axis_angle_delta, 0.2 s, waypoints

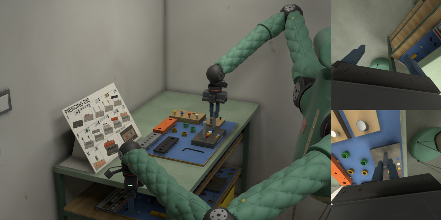R 453 -515 115, 0 0 -100, -91 41 0, 15. L 814 91 -3, 0 0 -100, 0 -100 0, 110. Base. Camera 682 1643 960, 0 -94 -35, -100 0 0

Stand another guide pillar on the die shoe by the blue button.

right position: 0.0 -0.1 -0.4; rotation: 0.14 -0.88 -0.46 0.1; gripper: 0.0
left position: 0.0 0.0 0.0; rotation: -0.99 -0.12 0.03 0.1
base: 0.0 0.0 0.0
